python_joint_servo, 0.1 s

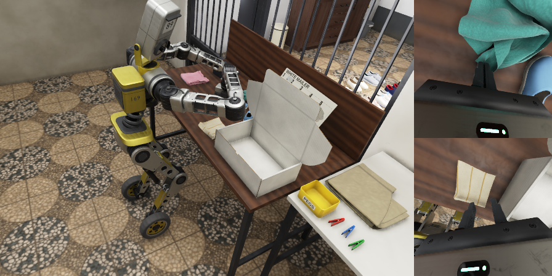R joints 102 55 -93 120 99 -93 31, 371 -205 945, 0 0 -100, 55 -83 0, 35. L joints 87 7 -110 50 93 -64 43, 609 67 796, 21 -1 -98, -2 -100 1, 2. Torso joints 346. Base. Camera -437 -1236 1824, 44 63 -64, 86 -51 8
right.servo_j([1.782, 0.968, -1.625, 2.098, 1.735, -1.617, 0.545])
right.gripper.move(0.035)
left.servo_j([1.527, 0.119, -1.920, 0.869, 1.627, -1.114, 0.759])
left.gripper.move(0.002)
torso.move(0.346)
base.move(0.000, 0.000, 0.000)

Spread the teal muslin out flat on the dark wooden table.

right.servo_j([1.782, 0.967, -1.625, 2.096, 1.735, -1.617, 0.544])
left.servo_j([1.522, 0.116, -1.922, 0.862, 1.627, -1.114, 0.755])
left.gripper.move(0.001)
